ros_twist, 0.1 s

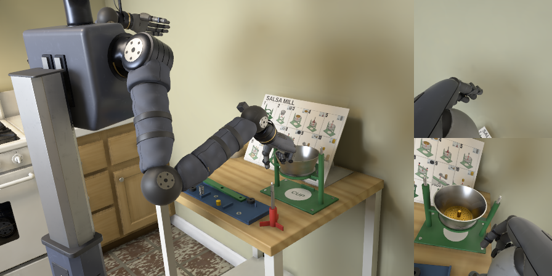R 348 -430 197, 18 27 -95, 86 -51 1, 25, tips 15 19 125, 15 75 125, 6 44 75, -10 40 66, -22 39 60. L 516 115 611, 59 -79 -19, -77 -61 16, 96, tips 15 12 123, 21 -106 124, 4 -106 125, -13 -107 122, -28 -104 102. Base. Camera -671 -989 693, 74 59 -33, 60 -80 -8

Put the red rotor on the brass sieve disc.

right_twist: {linear: {x: -0.089, y: -0.017, z: -0.088}, angular: {x: 0.35, y: -0.16, z: -0.12}}
right_gripper: {position: 0.025}
right_thumb: {thumb_x: 0.000, thumb_y: 0.000, thumb_z: 0.000}
right_index: {index_x: 0.000, index_y: 0.000, index_z: 0.000}
right_middle: {middle_x: 0.000, middle_y: 0.000, middle_z: 0.000}
right_ring: {ring_x: 0.000, ring_y: 0.000, ring_z: 0.000}
right_little: {little_x: 0.000, little_y: 0.000, little_z: 0.000}
left_twist: {linear: {x: 0.000, y: 0.000, z: 0.000}, angular: {x: 0.00, y: 0.00, z: 0.00}}
left_gripper: {position: 0.096}
left_thumb: {thumb_x: 0.000, thumb_y: 0.000, thumb_z: 0.000}
left_index: {index_x: 0.000, index_y: 0.000, index_z: 0.000}
left_middle: {middle_x: 0.000, middle_y: 0.000, middle_z: 0.000}
left_ring: {ring_x: 0.000, ring_y: 0.000, ring_z: 0.000}
left_little: {little_x: 0.000, little_y: 0.000, little_z: 0.000}
cmd_vel: {linear: {x: 0.000, y: 0.000}, angular: {z: 0.00}}
